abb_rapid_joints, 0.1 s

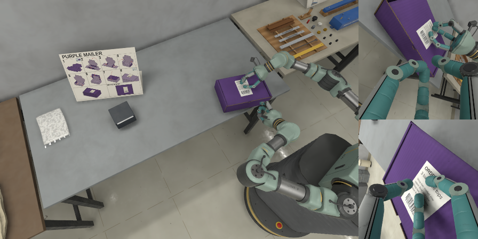R joints 82 24 -73 54 -89 68 -66, 720 -70 905, 31 71 -63, -25 -59 -77, 25, tips 0 -19 147, 22 10 148, -16 11 147. L joints 103 35 -100 132 -161 79 62, 526 33 967, 72 -39 -57, 50 -27 82, 21, tips 0 34 146, 4 10 142, -5 9 142. Torso joints 248. Base. Camera 412 723 1978, 32 -29 -90, -66 -75 0
T_ROB_R: MoveAbsJ [81.8,24.0,-72.5,53.6,-88.9,68.2,-66.2], vmax, fine, tool0;
T_ROB_R: g_MoveTo 25.3;
T_ROB_R: Set_thumb [0.0,-18.7,146.8];
T_ROB_R: Set_index [22.0,9.7,148.0];
T_ROB_R: Set_middle [-15.8,11.0,146.8];
T_ROB_L: MoveAbsJ [103.4,35.0,-99.5,132.1,-161.2,78.7,62.0], vmax, fine, tool0;
T_ROB_L: g_MoveTo 20.7;
T_ROB_L: Set_thumb [0.0,33.8,146.3];
T_ROB_L: Set_index [4.1,9.9,142.3];
T_ROB_L: Set_middle [-5.4,9.1,142.2];
Set_torso [248.1];
Set_base [0.0,0.0,0.0];

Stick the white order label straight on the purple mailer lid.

T_ROB_R: MoveAbsJ [80.3,26.6,-73.3,62.8,-91.0,65.0,-58.1], vmax, fine, tool0;
T_ROB_R: g_MoveTo 34.7;
T_ROB_R: Set_thumb [0.0,-18.6,146.8];
T_ROB_R: Set_index [20.2,20.6,149.7];
T_ROB_R: Set_middle [-21.9,18.7,149.5];
T_ROB_L: MoveAbsJ [104.5,35.8,-98.9,133.6,-159.9,79.5,61.7], vmax, fine, tool0;
T_ROB_L: g_MoveTo 41.6;
T_ROB_L: Set_thumb [0.0,34.3,145.6];
T_ROB_L: Set_index [-24.0,14.0,120.5];
T_ROB_L: Set_middle [21.7,12.4,122.5];
Set_base [0.1,0.1,0.0];
